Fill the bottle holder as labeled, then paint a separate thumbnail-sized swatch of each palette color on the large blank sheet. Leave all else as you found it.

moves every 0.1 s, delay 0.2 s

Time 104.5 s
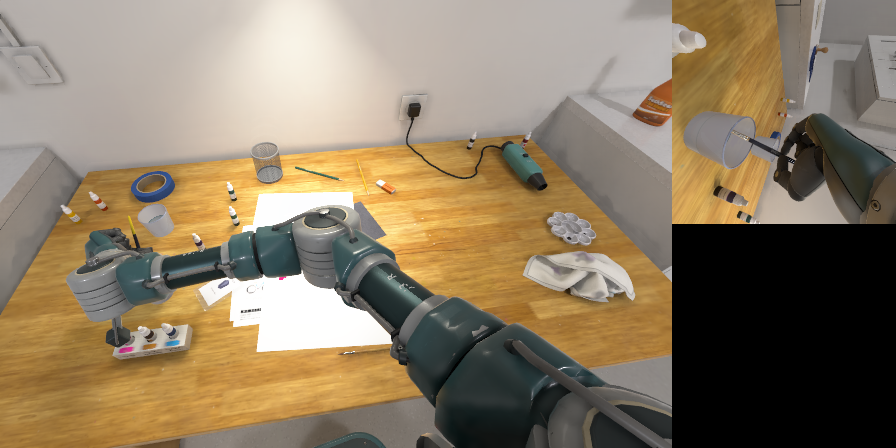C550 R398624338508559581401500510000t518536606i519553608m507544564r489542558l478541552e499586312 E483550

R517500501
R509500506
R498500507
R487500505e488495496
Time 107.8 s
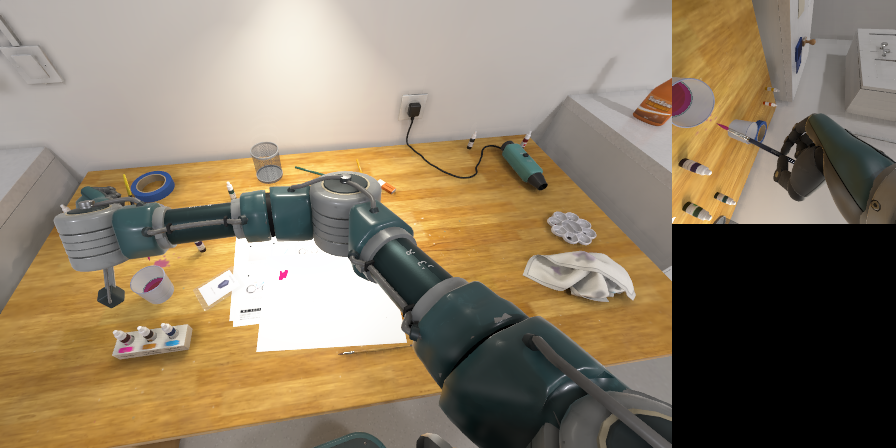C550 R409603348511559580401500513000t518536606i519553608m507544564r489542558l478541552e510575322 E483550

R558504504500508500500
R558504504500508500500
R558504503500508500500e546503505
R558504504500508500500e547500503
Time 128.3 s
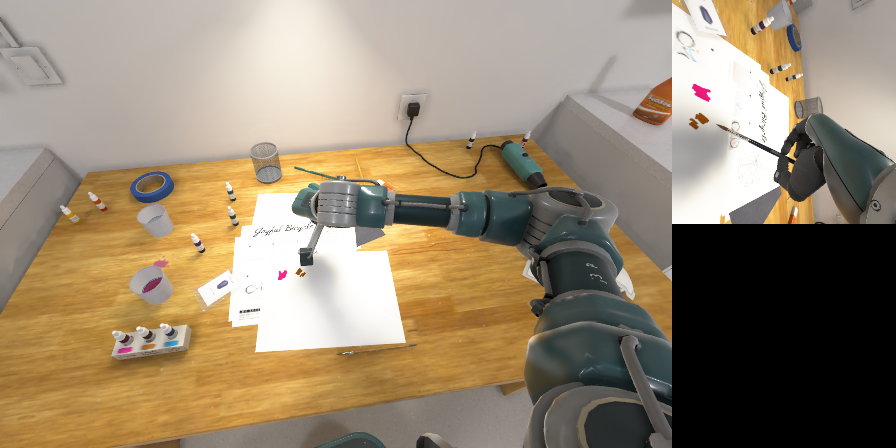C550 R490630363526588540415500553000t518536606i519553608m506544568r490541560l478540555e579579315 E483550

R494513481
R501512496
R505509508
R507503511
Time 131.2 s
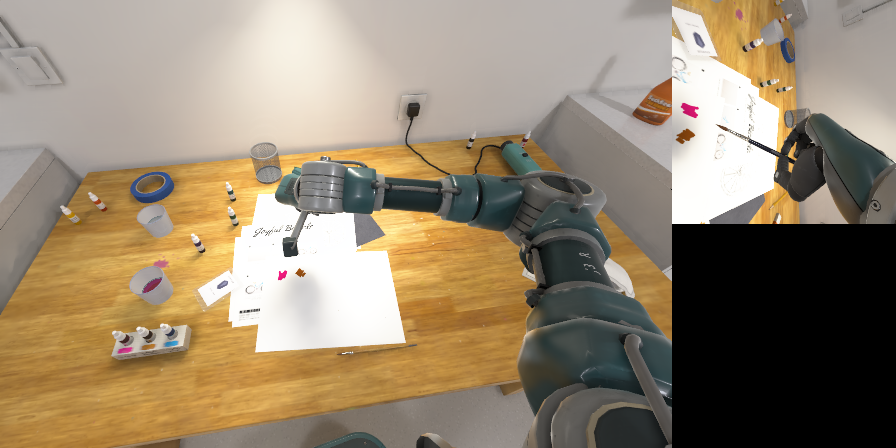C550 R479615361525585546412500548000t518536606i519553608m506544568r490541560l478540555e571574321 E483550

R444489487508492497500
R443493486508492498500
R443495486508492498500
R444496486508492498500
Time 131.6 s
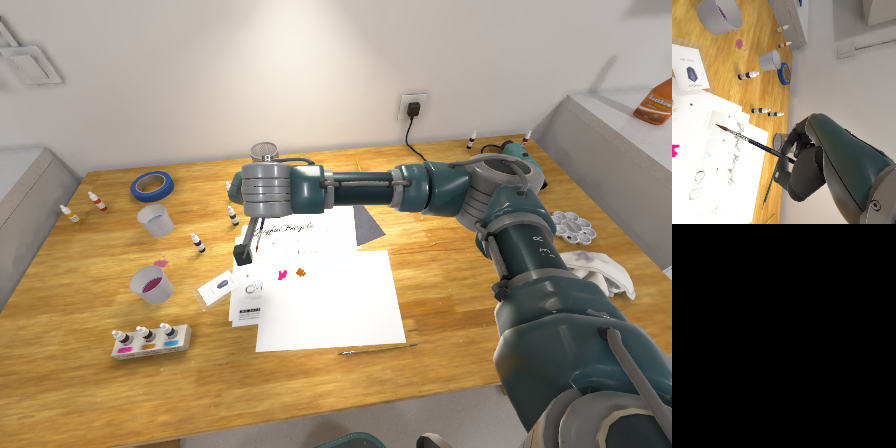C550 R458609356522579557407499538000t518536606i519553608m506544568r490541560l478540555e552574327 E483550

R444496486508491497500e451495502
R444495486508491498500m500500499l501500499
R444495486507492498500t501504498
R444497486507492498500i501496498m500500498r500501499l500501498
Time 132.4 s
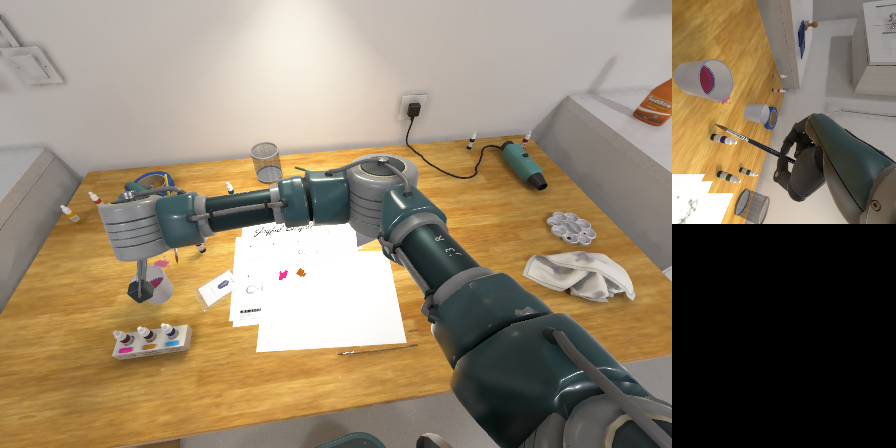C550 R411606346512564576401501515000t518536606i520553608m506544565r490542558l478541553e512572323 E483550

R476501493504496500500
R482501495503497500500
R486501496502497500500
R492501497t500503499
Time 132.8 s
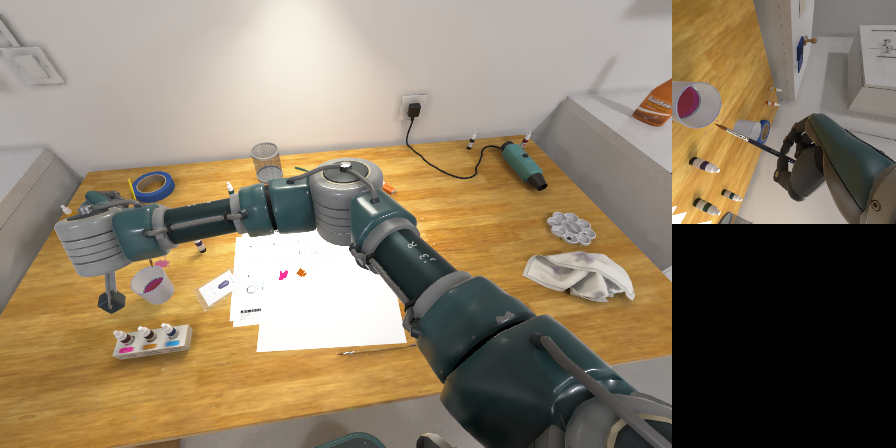C550 R401606344509559580401500510000t518536606i520553608m506544565r490542558l478541553e503572320 E483550

Ri500497498m500500501r500500501l501500501
Rm500500502r500499501
R501499500r500499502
Rm500500502l500499501
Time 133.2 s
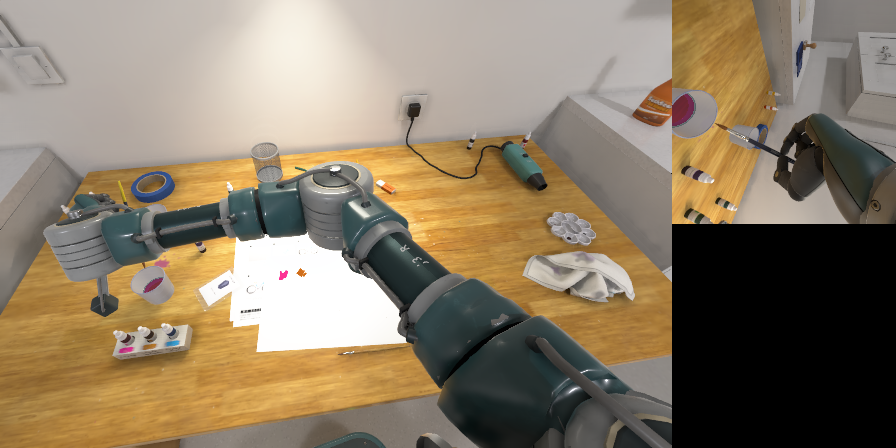C550 R400607344508559580400500509000t518536607i519553608m506544566r490542559l479541553e501572319 E483550

hold
hold
R501500499
hold
R501500499
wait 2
R501507500
R502516500
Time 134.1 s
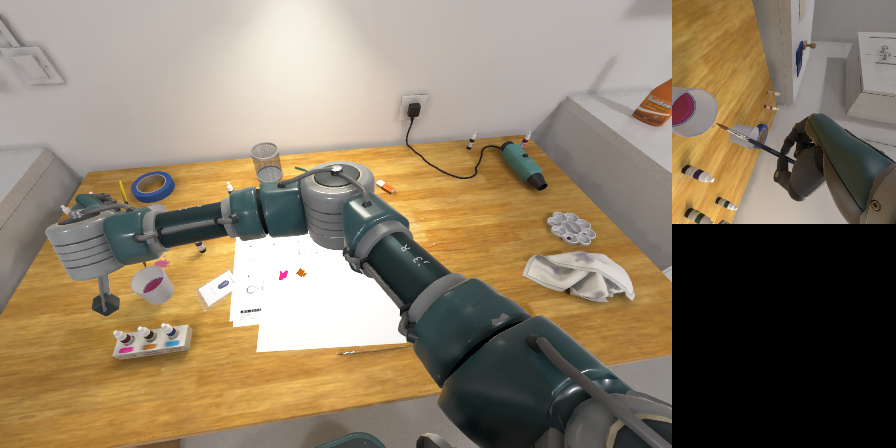C550 R400607344508559580400500509000t518536607i519553608m506544568r490541560l478540554e502572319 E483550

R501525496
R500528490
R499529485e498527490
R498526486e497526489
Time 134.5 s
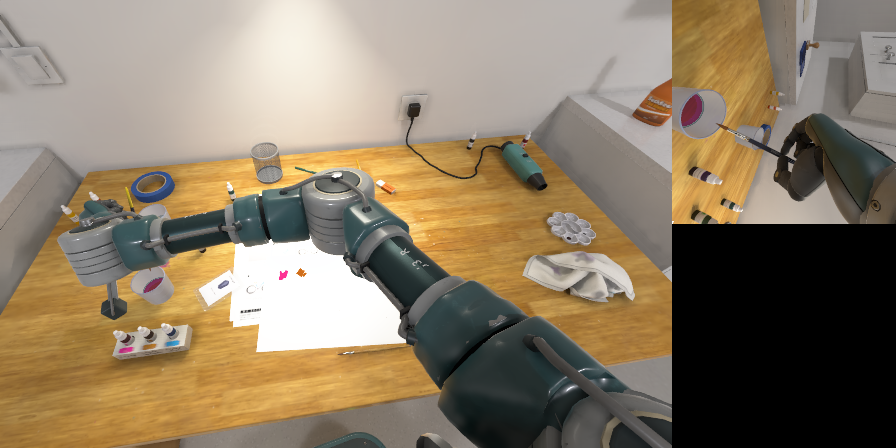C550 R400615343508559580400500509000t518536607i519553608m506544568r490541560l478540554e502577318 E483550

R493520491
R488513495
R493506494
R503502491
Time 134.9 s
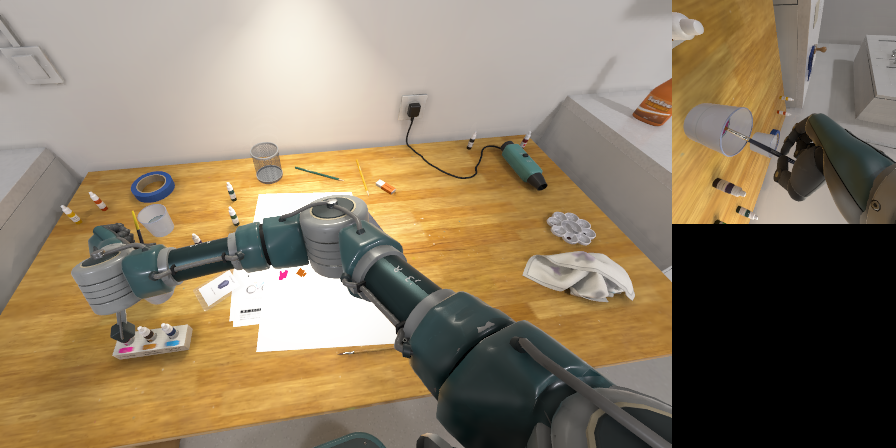C550 R398624339508559580400500509000t518536607i519553608m506544568r490541560l478540554e499584313 E483550

R514499494
R519499498
R514499503
R505500506
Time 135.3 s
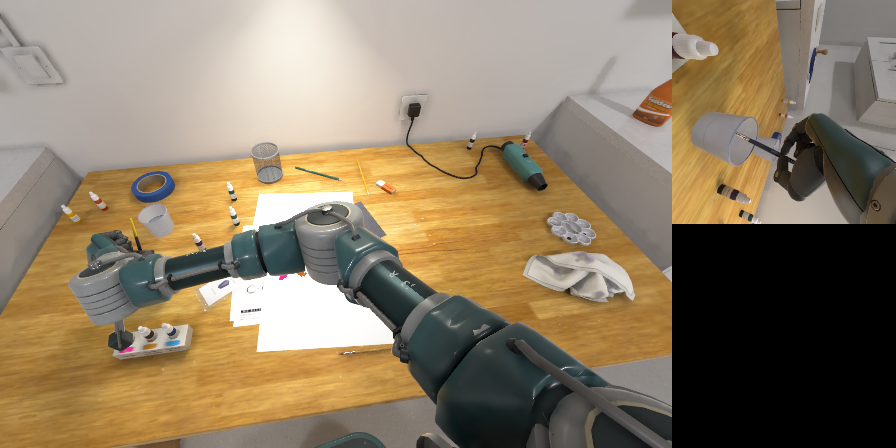C550 R400624337507559580400500509000t518536607i519553608m506544568r490541560l478540554e502586315 E483550

R493500507
R484500504
R483499498
R488499493
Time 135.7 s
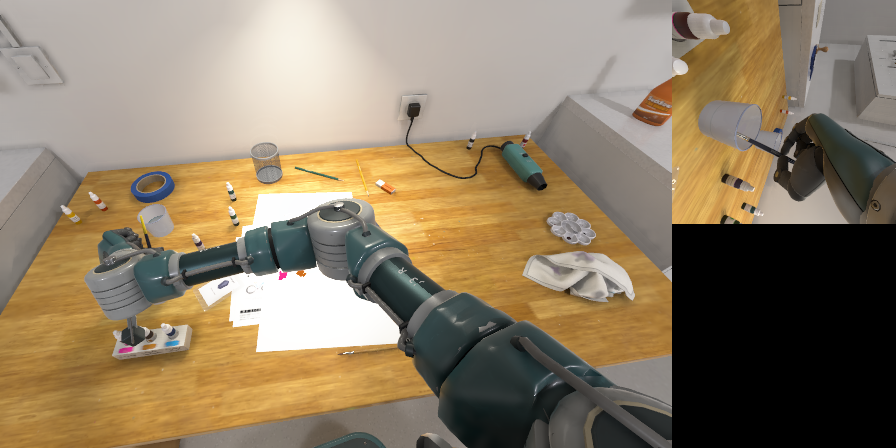C550 R400625340508559580400500509000t518536607i519553608m506544568r490541560l478540554e501585314 E483550

R500499491
R511499492
R518500497e514499509
R517500501
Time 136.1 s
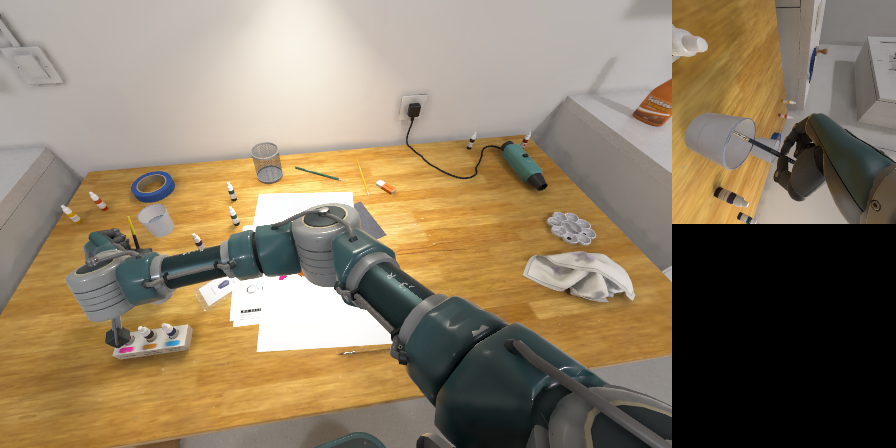C550 R399624337508559580400500509000t518536607i519553608m506544568r490541560l478540554e500586313 E483550

R508499506
R497500507
R487500505
R482500500
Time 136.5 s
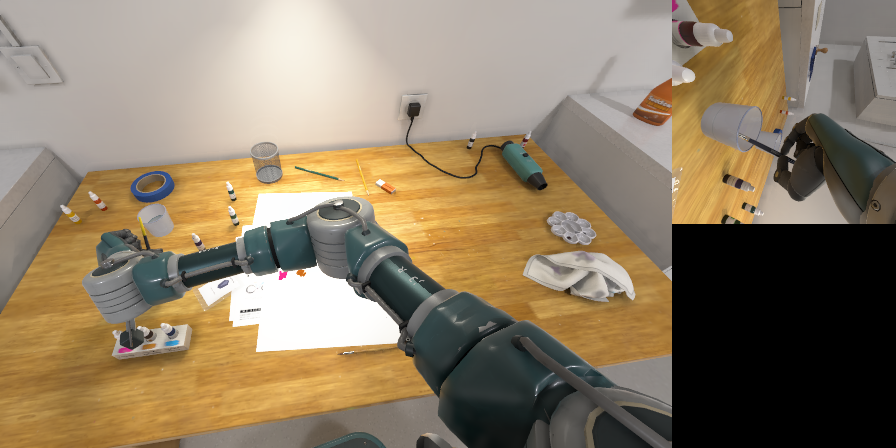C550 R402624339507559580400500509000t518536607i519553608m506544568r490541560l478540554e503585315 E483550

R486499495
R495499491
R508499492
R517500495
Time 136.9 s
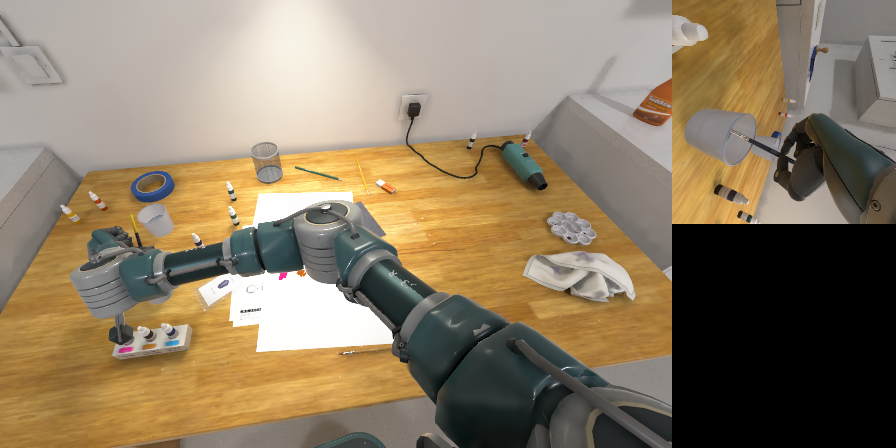C550 R397624338508559580400500509000t518536607i519553608m506544568r490541560l478540554e499585313 E483550

R518500500
R512499504
R500499507
R490499506
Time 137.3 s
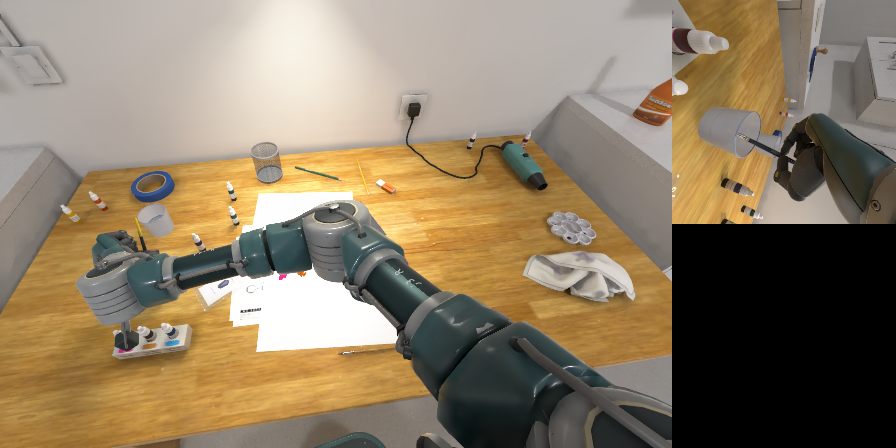C550 R403624338507559580400500509000t518536607i519553608m506544568r490541560l478540554e503586315 E483550

R483500502
R484500497
R492499492
R502499491e500498501
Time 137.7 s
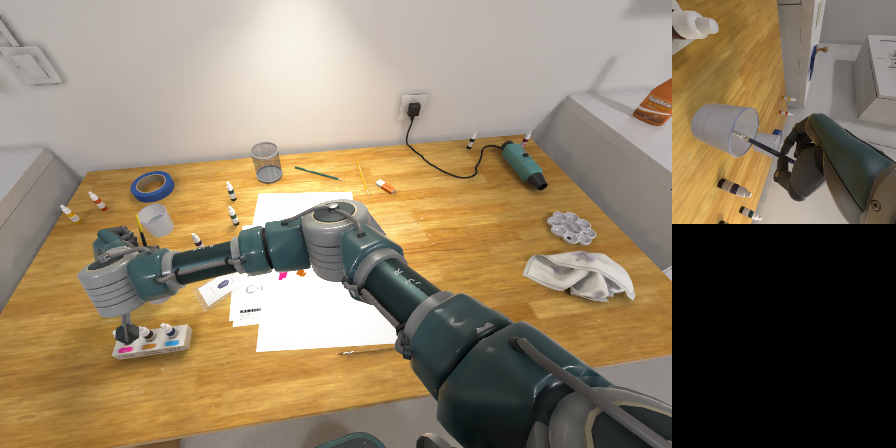C550 R398624339508559580400500509000t518536607i519553608m506544568r490541560l478540554e499585313 E483550

R509499497
R510499502
R506499503
hold
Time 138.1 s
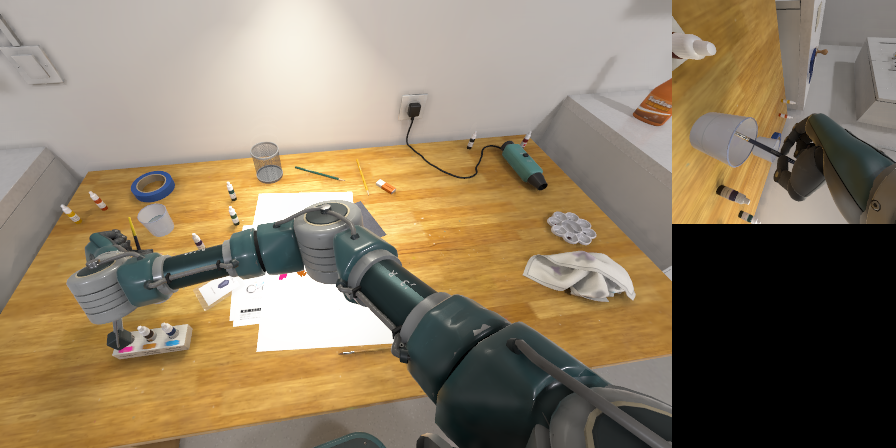C550 R399624338507559580400500509000t518536607i519553608m506544568r490541560l478540554e501585314 E483550

hold
hold
R501490503
R501480508
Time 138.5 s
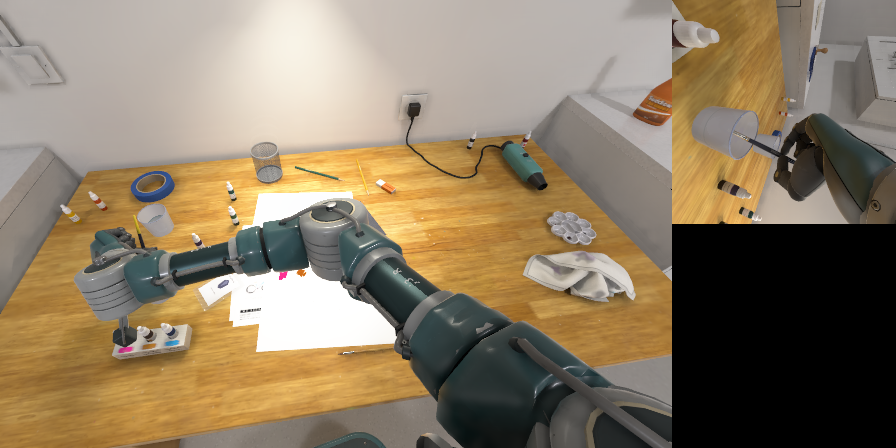C550 R400624338508559580400500509000t518536607i519553608m506544568r490541560l478540554e501584314 E483550

R502472512
R502469513
R503464515
R507462516500501500500e506477510
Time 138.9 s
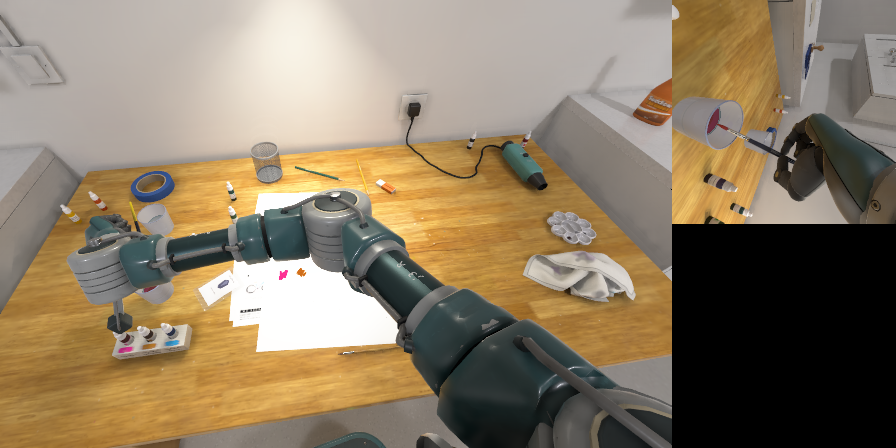C550 R400614343508559580400500509000t518536607i519553608m506544568r490541560l478540554e502580317 E483550

R524472514500503500500
R542485510500506500500
R555497508500507500500
R558501506500507500500e545503513
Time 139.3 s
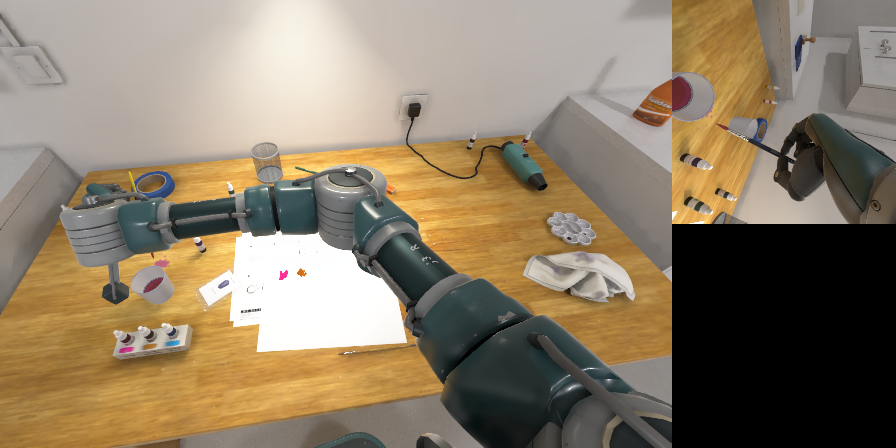C550 R412603349512559580401500514000t518536607i519553608m506544568r490541560l478540554e510574322 E483550

R559504504500507500500e546504510
R558504504500508500500e545504507
R558504504500508499500t501504498i501496498m500500499r500501499l501501499e545505504
R558503505500508499500t501505498m500500498r500501498e546502502
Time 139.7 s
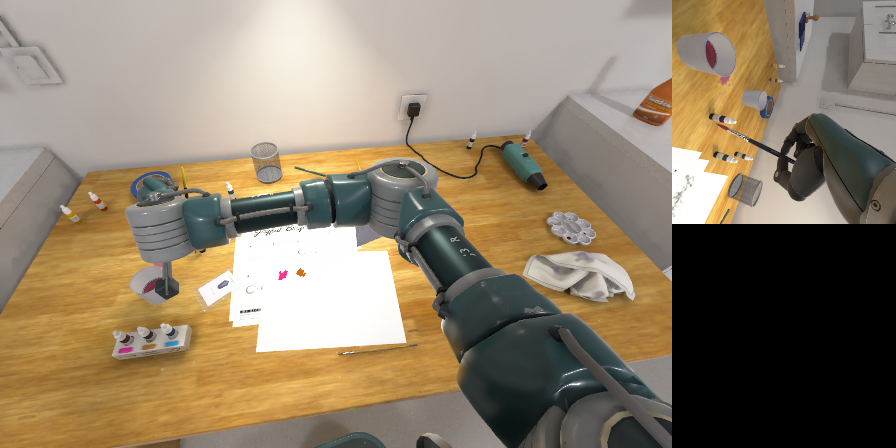C550 R433604351518560578403499522000t518536607i519553608m506544568r490541560l478540554e528576326 E483550

R558504504500508500500l500501498e548500500
R558504504500508500500i500495497m500500498
R557504504500508499500r500500499
R557503505500508499500
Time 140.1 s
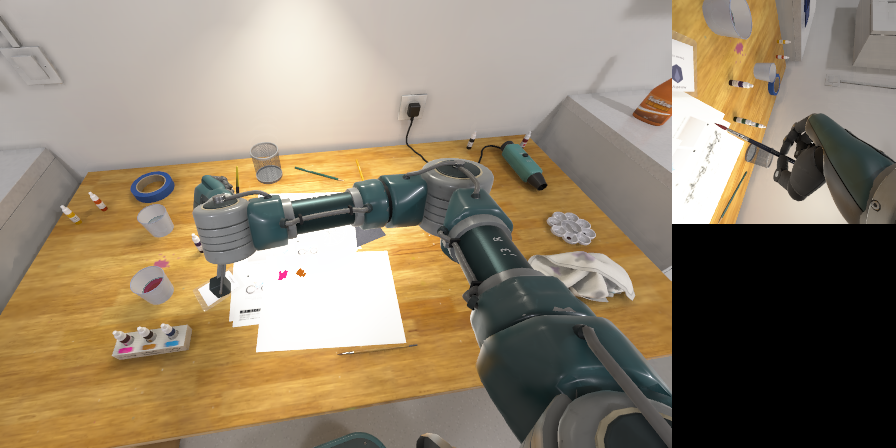C550 R459606354527560576406499534000t518536607i519553609m506544565r490542558l478541552e548576327 E483550

R557503504499508499500
R557503504499508500500t501504498i501496498e550496485
R557503505500508500500t500503498i500497498m500500501l501500501e550492483
R557503505500508500500m500500502r500500501e550492479
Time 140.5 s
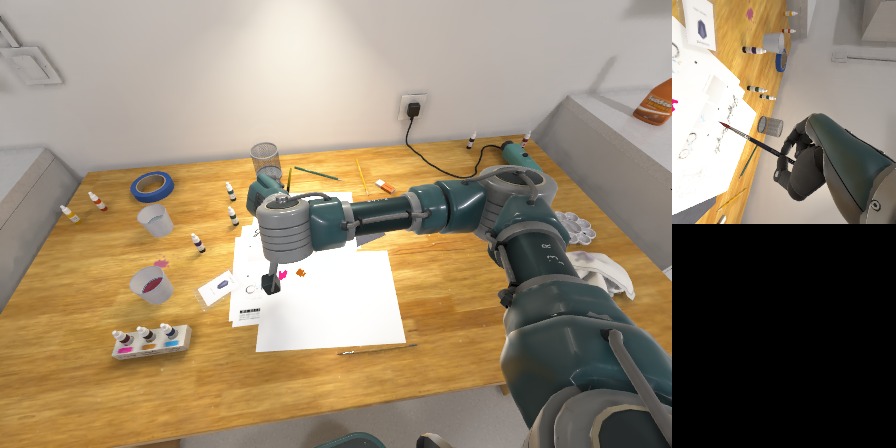C550 R483607356535560572410499544000t518536607i519553609m506544565r490542558l478541552e568576322 E483550

R557503505500508499500r500500502l501499502e548491476
R557502504500508499500i501497498m500500502e548491472
R557503504500507500500e545487469
R557503505500508500500
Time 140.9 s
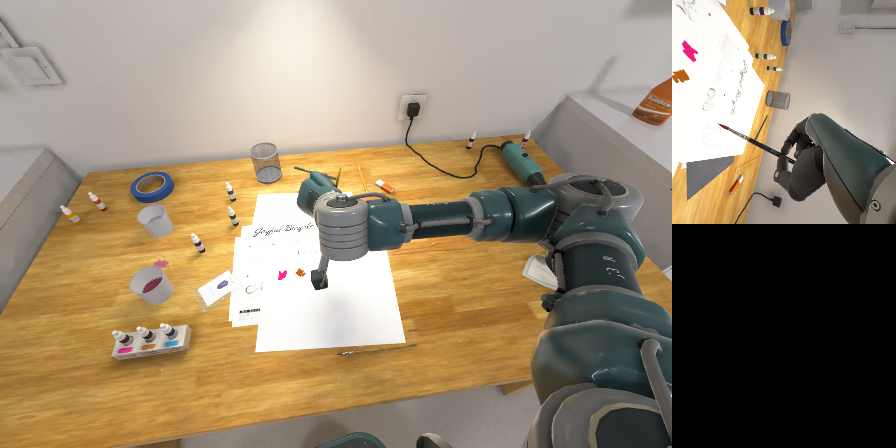C550 R507609358542560568415500553000t518536607i519553608m506544567r490542560l479540554e587572312 E483550

R557502505500508500500
R557502505500508500500
R557502504500508500500
R557503504500508499500
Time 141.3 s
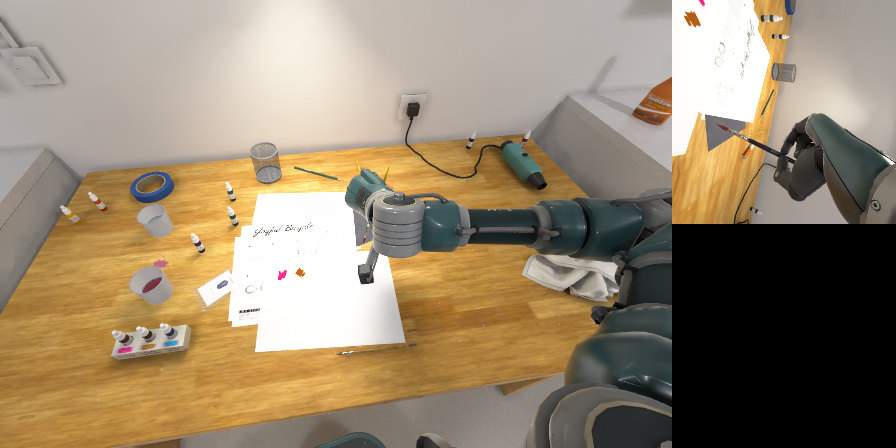C550 R530610361549561563421499562000t518536606i519553608m506544567r490542560l479540554e603567298 E483550

R557503504500507499500
R557502505500507500500
R557502505500508500500
R557502505500508500500
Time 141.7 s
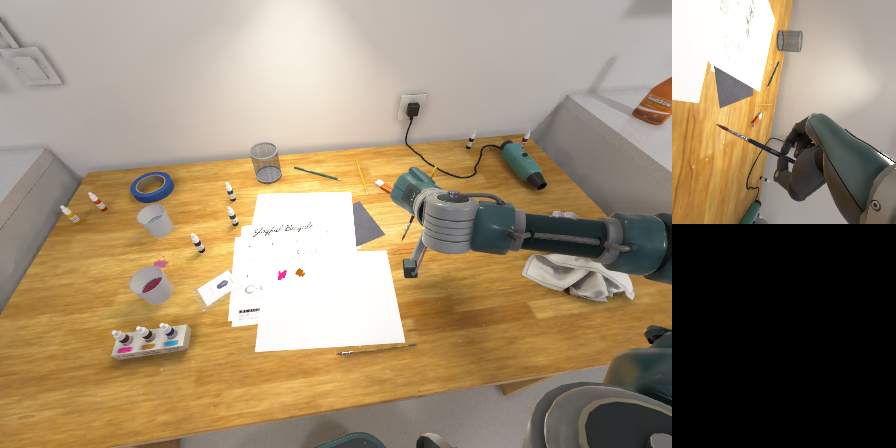C550 R551611363555560558427500569000t518536606i519553608m506544567r490542560l479540554e614560283 E483550

R557502505500508500500
R557502505500507500500
R557502504500507500500
R558503504500507500500
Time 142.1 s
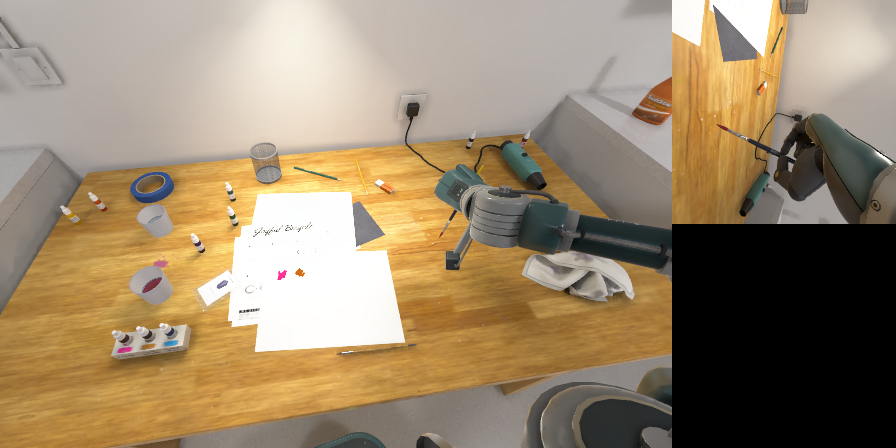C550 R577612366561561551436500577000t518536606i519553608m506544567r490542560l479540554e619553271 E483550

R558503504500508500500e505492480
R557502505500508500500e504494482
R557501505500507500500e503496485
R557502505500507500500
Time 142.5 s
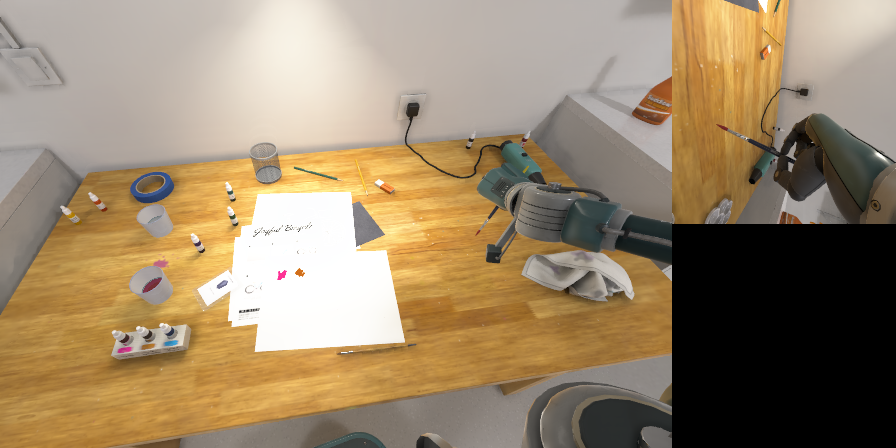C550 R601614368566561544445500583000t518536606i519553608m506544567r490542560l479540554e621549262 E483550

R557501505501507500500
R557502504500508500500
R557502504500507500500
R557502505500507500500
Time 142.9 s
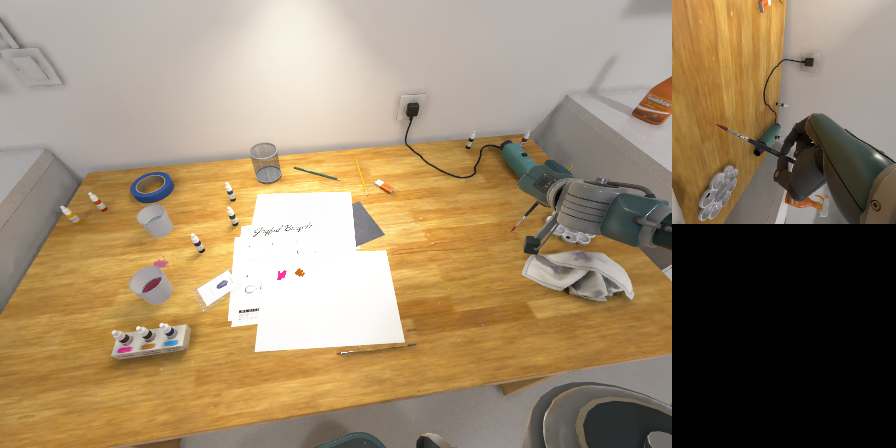C550 R625615370570562537454500589000t518536606i519553608m506544567r490542560l479540554e622548259 E483550

R557502505500507500500
R556502505500507500500
R556503505500507499500
R555505505501507499500i500496498
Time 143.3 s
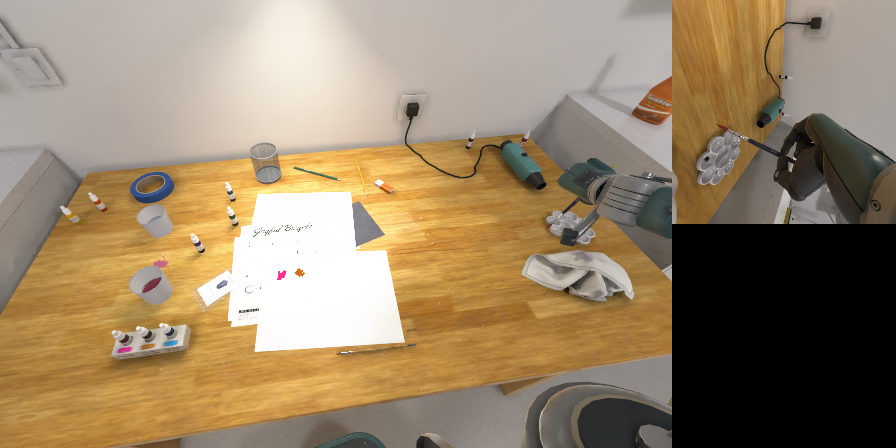C550 R646617372572562530461500592000t518536606i519553608m506544567r490542560l479540554e621548261 E483550

R549506504501507500500
R542505503500506500500t501504498m500500499r500500499l500500499
R533503502500504500500i501495497l500501499
R525503501500503499500m500500498r500500498
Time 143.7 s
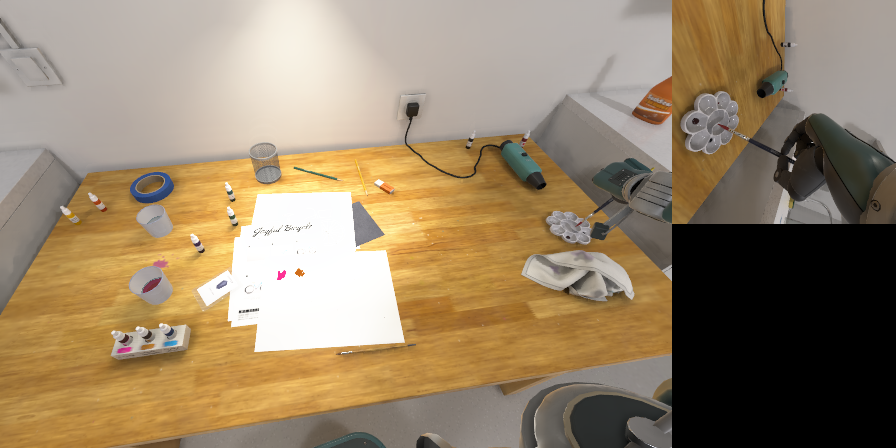C550 R668620374575562523471500596000t518536607i519553608m506544567r490542559l479540554e620551267 E483550

R518502501501502499500l500501499
R513502500501502499500t500503499i501497498
R507501499m500500501r500500501l500499500
Rm500500502l501499501
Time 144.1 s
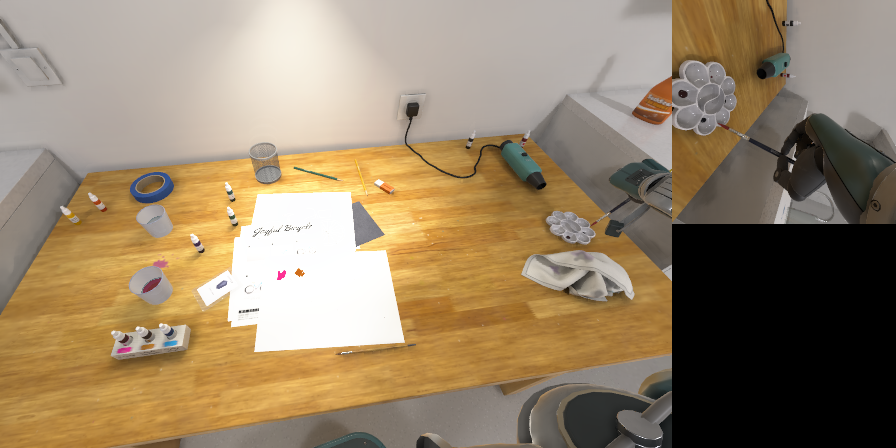C550 R675621375576561521473500596000t518536607i519553608m506544565r490542558l478541553e619554272 E483550

R498499498500500500500r500500502
Rl500500501
hold
hold
